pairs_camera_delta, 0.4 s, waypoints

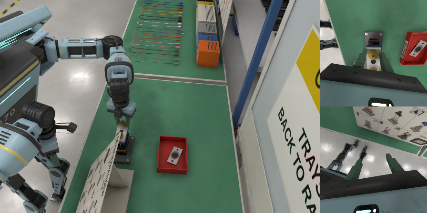R -372 170 941, -4 70 71, 40 66 -63, 70. L -164 71 1170, -4 71 70, 95 24 -18, 37. Base. Camera 1041, 4 -71 -71

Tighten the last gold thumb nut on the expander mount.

R: position x=+0 y=+0 z=+0 | L: position x=+0 y=+0 z=+0 rotation rx=+2.4 ry=-38.9 rz=-38.8 | base forward=+0 left=+0 turn_left=+0.0
